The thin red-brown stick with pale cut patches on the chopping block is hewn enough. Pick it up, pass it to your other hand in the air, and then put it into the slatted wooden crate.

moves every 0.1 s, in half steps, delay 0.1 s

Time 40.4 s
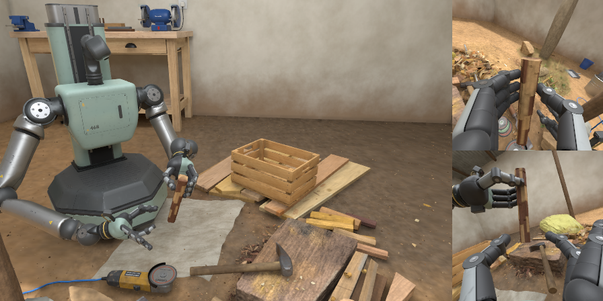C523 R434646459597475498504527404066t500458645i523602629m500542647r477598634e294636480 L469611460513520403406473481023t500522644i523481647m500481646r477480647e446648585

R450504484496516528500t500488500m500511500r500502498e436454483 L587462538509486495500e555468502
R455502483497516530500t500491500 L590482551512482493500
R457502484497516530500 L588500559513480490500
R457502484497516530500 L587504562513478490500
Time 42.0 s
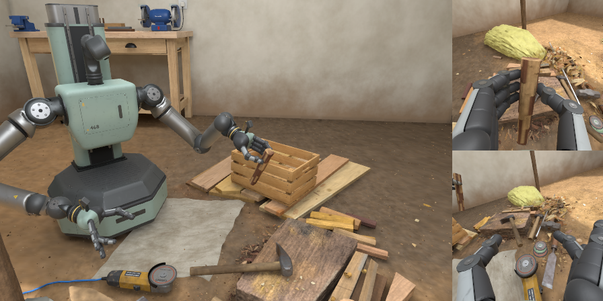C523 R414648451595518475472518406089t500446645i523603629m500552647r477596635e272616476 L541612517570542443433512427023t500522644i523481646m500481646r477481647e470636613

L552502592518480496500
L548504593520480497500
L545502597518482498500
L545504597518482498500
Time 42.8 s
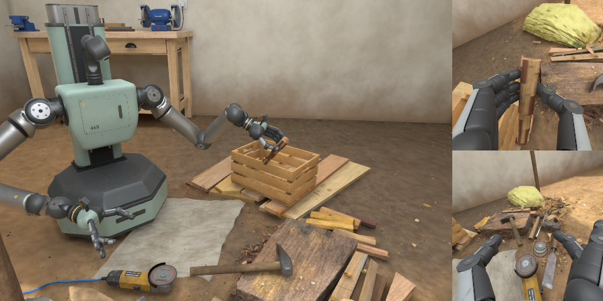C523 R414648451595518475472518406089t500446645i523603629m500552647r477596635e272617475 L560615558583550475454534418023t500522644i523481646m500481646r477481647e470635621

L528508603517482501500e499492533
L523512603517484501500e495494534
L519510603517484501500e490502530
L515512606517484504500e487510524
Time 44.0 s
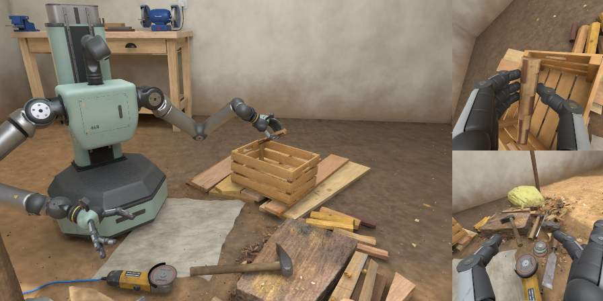C523 R414648451595518475472518406089t500446645i523603629m500552647r477596635e272617476 L569625626579557522477560424023t500522644i523481646m500481646r477481647e463631650

L501502528e496496517
L498500513503498501500e498500508
hold
hold
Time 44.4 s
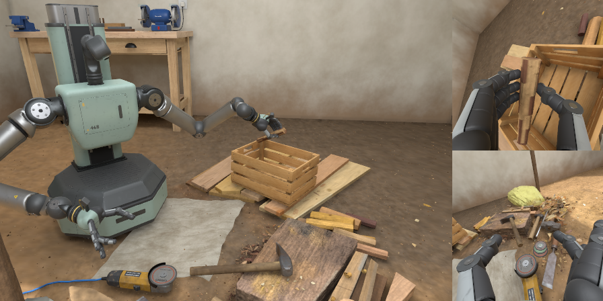C523 R414648451595518475472518406089t500446645i523603629m500552647r477596635e272617476 L569626630578558524478561424023t500522644i523481646m500481646r477481647e462630652

hold
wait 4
L497516502498502508500
L495538503494504518500e506536433
L496558500492506526500e507548397
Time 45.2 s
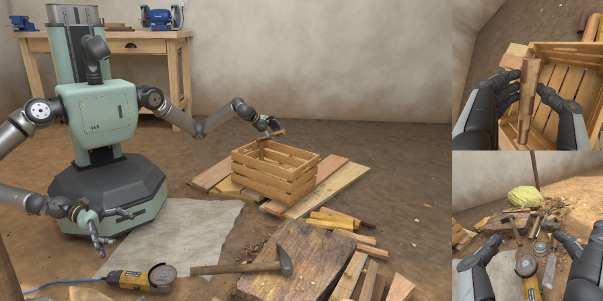C523 R414648451595518475472518406089t500446645i523603629m500552647r477596635e272616476 L568629630576561523475559424023t500522644i523481646m500481646r477481647e462631650

L496570500492506533500e508542383
L494580499491508536500e509526392
L493582500491508536500t500477491i500513496e514508419
L494580501491508536500e516496446
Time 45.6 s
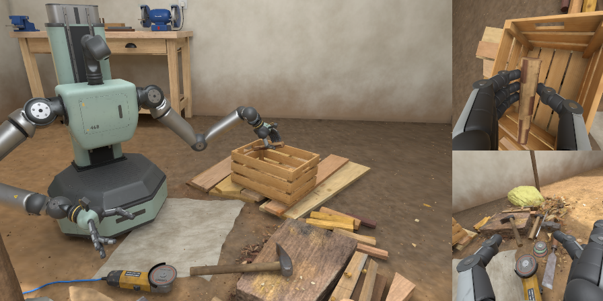C523 R414648451595518475472518406089t500446645i523603629m500552647r477596635e272616476 L567646630559580514457545422023t500522644i523481646m500481646r477481647e464640627

L494578501491508536500e517488466
L494580501491508536500e520480487
L494582501491506536500e526474505
L493580504491506536500
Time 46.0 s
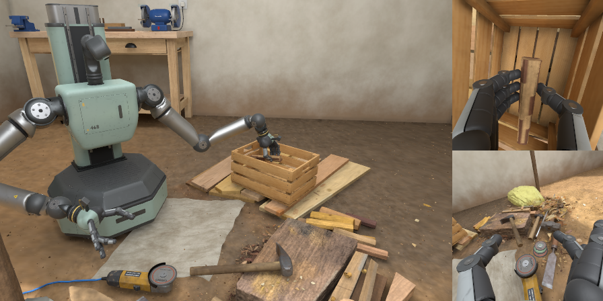C523 R414648451595518475471518406089t500446645i523603629m500552647r477596635e272616476 L565668630532595504441523422023t500522644i523481646m500481646r477481647e469636619

L494580501490508534500
L496580500493508530500
L496582500494506525500
L497578502496502517500
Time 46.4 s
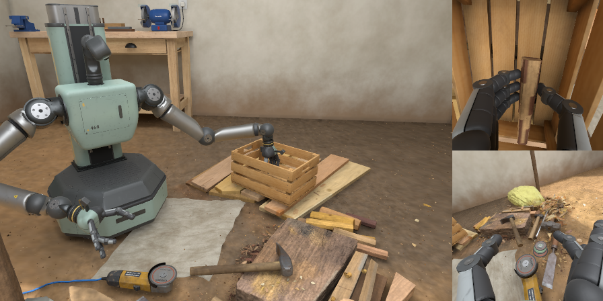C523 R414648451595518475472518406089t500446645i523603629m500552647r477596635e272617475 L564684630511599497434505425023t500522644i523481646m500481646r477481647e474630624

L498568501498500508500
L498554501
L498546501
L500534500
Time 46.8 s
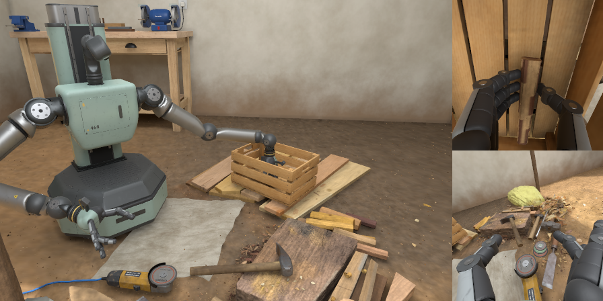C523 R414648451595518475472518406089t500446645i523603629m500552647r477596635e272617475 L563699630505600495434500425023t500522644i523481646m500481646r477481647e477626629

L500522500
L500508500
hold
L500496500
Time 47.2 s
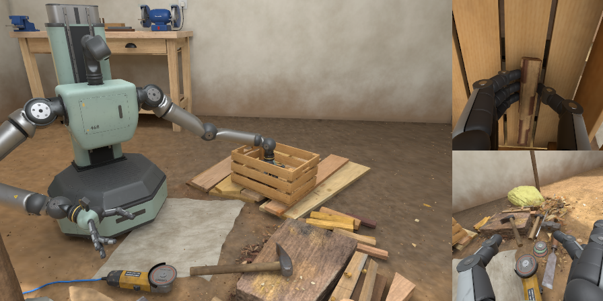C523 R414648451595518475472518406089t500446645i523603629m500552647r477596635e272617475 L563704630505600495434500425023t500522644i523481646m500481646r477481647e477625629

hold
Lt500483494i500510497m500510497r500511496
Lt500494498i500503499m500503499r500504499
Lt500501500i500499500m500499500r500499500
hold
Li500499500m500499500r500499500
Lt500501500i500499500m500499500r500499500
Lt500503500i500497500m500497500r500497500
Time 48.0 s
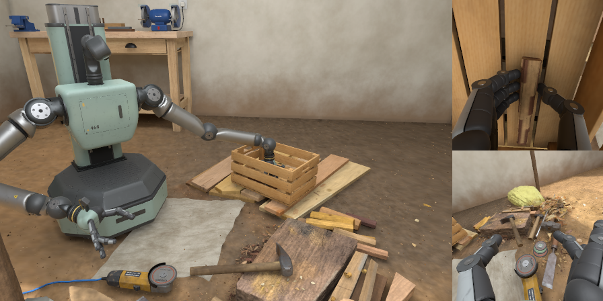C523 R414648451595518475472518406089t500446645i523603629m500552647r477596635e272617476 L563704630505600495434500425027t500524645i523479646m500479647r477479647e477625629

Lt500507500i500492500m500492500r500491500
Lt500511500i500489500m500490500r500489500
Lt500509500m500491500
Lt500505500i500494500m500494500
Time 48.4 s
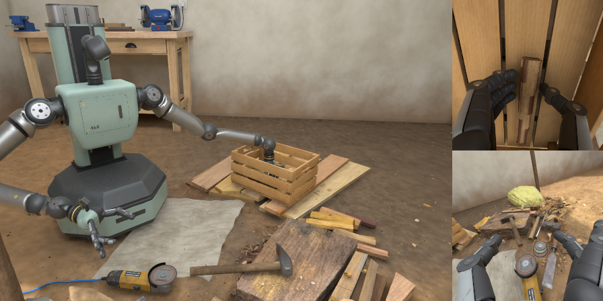C523 R414648451595518475472518406089t500446645i523603629m500552647r477596635e272617476 L563704630505600495434500425042t500531645i523471647m500471647r477470647e477625629

hold
L500494500
L500476500
L500454500
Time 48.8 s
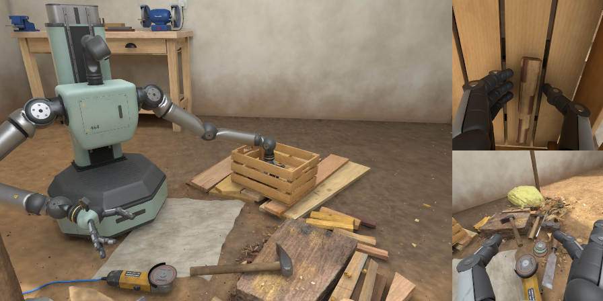C523 R414648451595518475472518406089t500446645i523603629m500552647r477596635e272617475 L563703630505600495434500425049t500534645i523467647m500467647r477467647e477625629

L500426500501500497500e500502496
L500406500501500494500t500502500i500498500m500498500r500498499
L501398502505498485500t500506500i500495500m500495500r500495499
L500404504510494475500t500509500i500492500m500492500r500492500
